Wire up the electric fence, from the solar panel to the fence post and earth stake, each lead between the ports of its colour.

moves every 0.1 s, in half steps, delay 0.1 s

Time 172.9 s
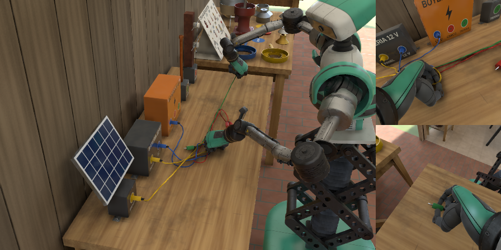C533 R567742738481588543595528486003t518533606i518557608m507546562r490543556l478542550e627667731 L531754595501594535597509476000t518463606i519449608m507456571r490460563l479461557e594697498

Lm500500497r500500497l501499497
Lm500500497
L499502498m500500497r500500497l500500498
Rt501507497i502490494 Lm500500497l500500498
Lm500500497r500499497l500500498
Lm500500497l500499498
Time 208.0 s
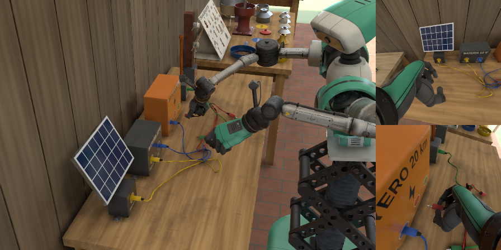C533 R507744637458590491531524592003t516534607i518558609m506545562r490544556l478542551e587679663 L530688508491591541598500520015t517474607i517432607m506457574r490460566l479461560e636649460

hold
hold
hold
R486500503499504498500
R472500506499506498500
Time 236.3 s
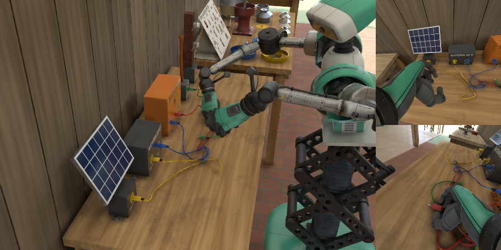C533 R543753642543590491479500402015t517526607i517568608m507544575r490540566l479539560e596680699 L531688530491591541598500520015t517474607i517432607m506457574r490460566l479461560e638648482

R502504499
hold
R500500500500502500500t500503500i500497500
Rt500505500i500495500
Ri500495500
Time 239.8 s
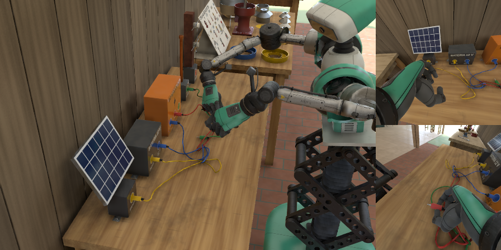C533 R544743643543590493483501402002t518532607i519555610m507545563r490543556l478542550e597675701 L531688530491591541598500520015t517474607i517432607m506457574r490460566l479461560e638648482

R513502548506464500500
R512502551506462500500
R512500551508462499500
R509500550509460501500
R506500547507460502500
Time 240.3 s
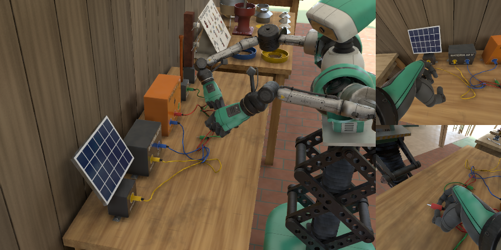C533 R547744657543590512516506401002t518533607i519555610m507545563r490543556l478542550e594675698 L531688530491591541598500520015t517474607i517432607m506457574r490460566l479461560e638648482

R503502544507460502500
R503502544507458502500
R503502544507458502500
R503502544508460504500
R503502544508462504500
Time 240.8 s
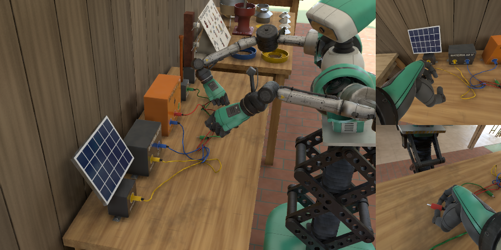C533 R547744670532589531551511415002t518533607i519555610m507545563r490543556l478542550e592674694 L531688530491591541598500520015t517474607i517432607m506457574r490460566l479461560e638648482

R504502545505464502500
R504502541503472503500
R505502537503478503500
R504500535503482501500
R504500535503484501500
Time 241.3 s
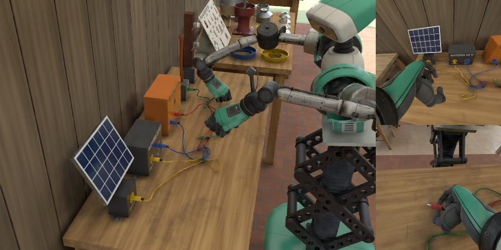C533 R548745682518589542573517434002t518533607i519555610m507545563r490543556l478542550e593672696 L531688530491591541598500520015t517474607i517432607m506457574r490460566l479461560e638648482

R504502535503486501500
R504502535503486501500
R504502535503486501500
R503502533501484502500
R503502533501484502500e509486512
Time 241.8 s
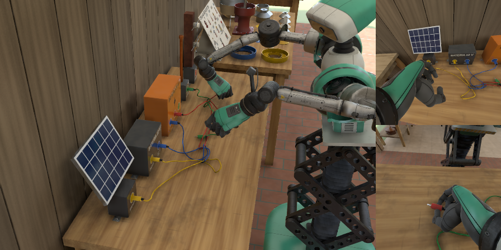C533 R548746691511588546582519445002t518533607i519555610m507545563r490543556l478542550e595671699 L531688530491591541598500520015t517474607i517432607m506457574r490460566l479461560e638648482

R504502535503486501500
R503500533503486501500
R505502530501486502500
R502500518
R500500506
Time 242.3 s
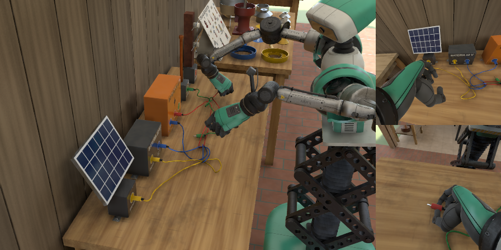C533 R549746700503588547588520457002t517533607i519555610m507545563r490543556l478542550e597668702 L531688530491591541598500520015t517474607i517432607m506457574r490460566l479461560e638649482

hold
hold
hold
R503500514500498500500
R505500526
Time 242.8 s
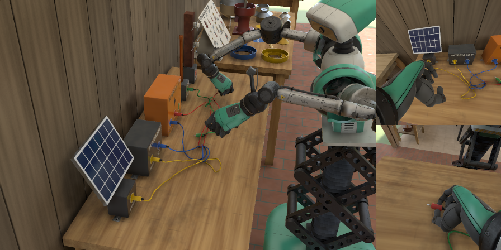C533 R549746701502588548588521458002t517533607i519555610m507545563r490543556l478542550e597668703 L531688530491591541598500520015t517474607i517432607m506457574r490460566l479461560e638649482

R505500532500498500500
R505500532
R503500533500496500500
R503500533
R505500530501498502500
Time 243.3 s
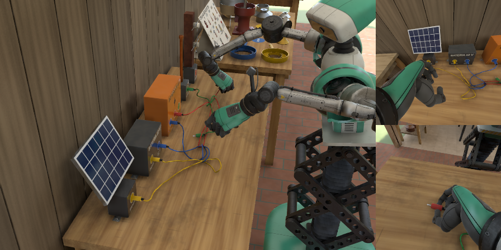C533 R550747709501588548589520460002t517533607i519555610m507545563r490543556l478542550e600668706 L531688530491591541598500520015t517474607i517432607m506457574r490460566l479461560e638649482

R505500530501498502500
R505498532500496500500
R505500532
R505500530500498500500
R503500531500498500500
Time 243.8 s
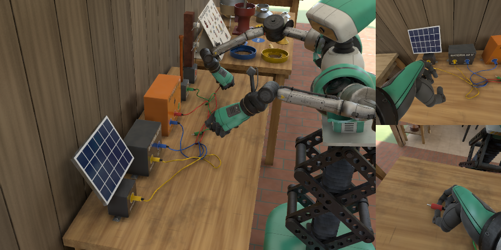C533 R551746717499588548590521463002t517533607i519555610m507545563r490543556l478542550e602668708 L531688530491591541598500520015t517474607i517432607m506457574r490460566l479461560e638649482

R503500531500498500500
R505500530500496500500
R505500532
R505500532500498500500
R505500530500498500500
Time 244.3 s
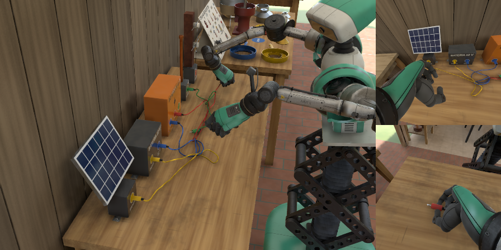C533 R552747725498588547591521465002t517533607i519555610m507545563r490543556l478542550e604668710 L531688530491591541598500520015t517474607i517432607m506457574r490460566l479461560e638649482

R504500528
R502500518500498500500
hold
hold
hold
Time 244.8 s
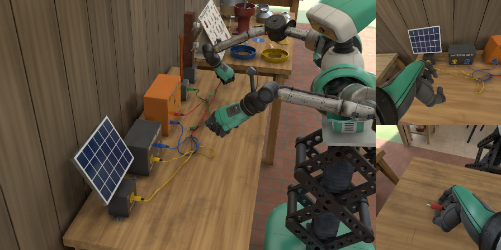C533 R553747731498588547592521466002t517533607i519555610m507545563r490543556l478542550e605669711 L531688530491591541598500520015t517474607i517432607m506457574r490460566l479461560e638649482

R502498510
R503500520
R505500526
R505500526
R505500526
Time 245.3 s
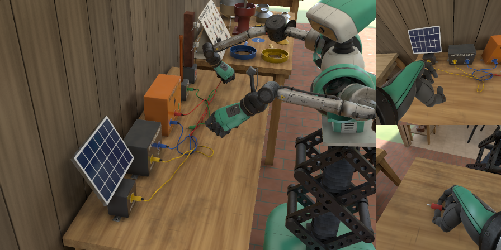C533 R553747734498588547592521466002t517533607i519555610m507545563r490543556l478542550e605669712 L531688530491591541598500520015t517474607i517432607m506457574r490460566l479461560e638649482

R505500526500498500500
R505500526
R505500526
R504500524
R502500525
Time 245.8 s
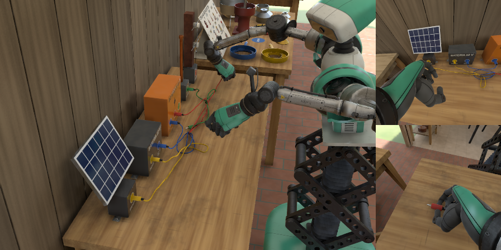C533 R555747741497588547592521467002t517533607i519555610m507545563r490543556l478542550e606670713 L531688530491591541598500520015t517474607i517432607m506457574r490460566l479461560e638649482

R502500525
R504498524
R505498526501498502500
R505500526
R503500526
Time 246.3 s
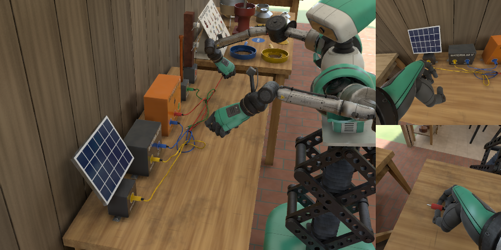C533 R555747747497588547592521467002t517533607i519555610m507545563r490543556l478542550e607671713 L531688530491591541598500520015t517474607i517432607m506457574r490460566l479461560e638649482

R502500525
R501500515
R502500506
hold
hold
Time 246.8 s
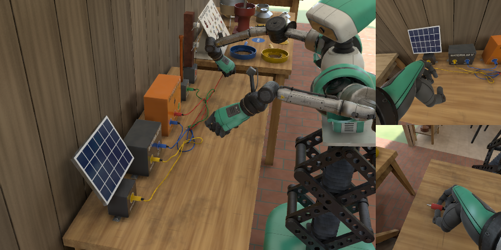C533 R556747752496588547592521468002t517533607i519555610m507545563r490543556l478542550e606672713 L531688530491591541598500520015t517474607i517432607m506457574r490460566l479461560e638649482

hold
R500500500
hold
hold
hold
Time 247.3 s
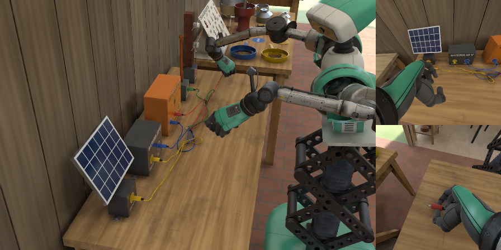C533 R556747752496588547592521468002t517533607i519555610m507545563r490543556l478542550e607672713 L531688530491591541598500520015t517474607i517432607m506457574r490460566l479461560e638649482

hold
hold
R496502495501484496500
R493506488499468492500
R489508481498452490500
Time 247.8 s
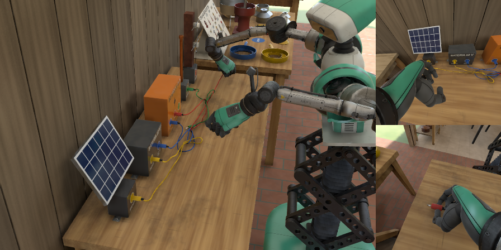C533 R556747752495588547594520472002t517533607i519555610m507545563r490543556l478542550e607671713 L531688530491591541598500520015t517474607i517432607m506457574r490460566l479461560e638649482

R486510478500442489500
R485510476500440487500
R485510476502442487500e512498510
R489512481502452489500e513510512
R493516486503466490500
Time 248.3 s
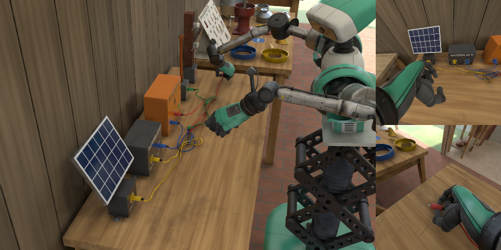C533 R551750746482590541597510521002t517533607i519555610m507545563r490543556l478542550e609668715 L531688530491591541598500520015t517474607i517432607m506457574r490460566l479461560e638648482

R494520494505482490500
R495522498504494488500t501509495i502486492
R497516499504500492500t501503499i501495498
Rt500499500i499500500
R502500499t500498500i499501499
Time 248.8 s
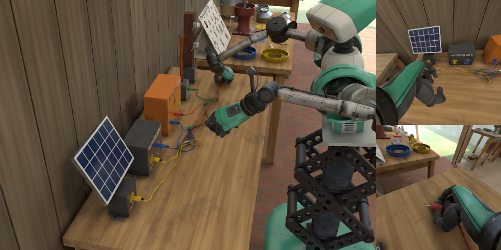C533 R550755744484590540593500537002t517533607i520556611m507545563r490543556l478542550e607672713 L531688530491591541598500520015t517474607i517432607m506457574r490460566l479461560e638649482

R502498499500500500500t500497500i500501499
Rt500497500i500501499
Rt499494501i499506498m500500502r500499501l500499501
Rt499490499i498512497m500499506r500499502l501497503
Rt500493499i499510497r500498506l500499504
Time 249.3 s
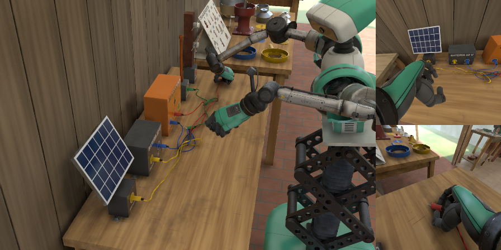C533 R550755744484590541593500537009t517528607i518559610m507544563r490543556l478542551e607672713 L531688530491591541598500520015t517474607i517432607m506457574r490460566l479461560e638649482

Rt500498499i499505499m499500506r500499504l501499506
Rt500503500m499500506r501497504l501499505
Rt500504500i500499500r500499505l500500503
Rm500500504l500500502
Rl500500502
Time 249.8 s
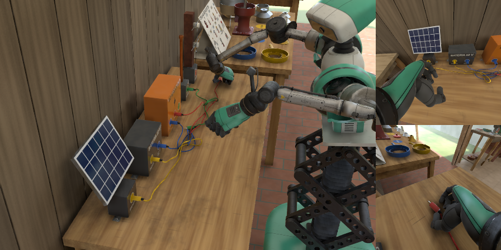C533 R550755744484590541593500537017t517524607i517569608m506543572r490539562l478539558e607672713 L531688530491591541598500520015t517474607i517432607m506457574r490460566l479461560e638649482

R502498499r500500502
R502482495r500500501
R505466490
R509460478l501500500
R514464467
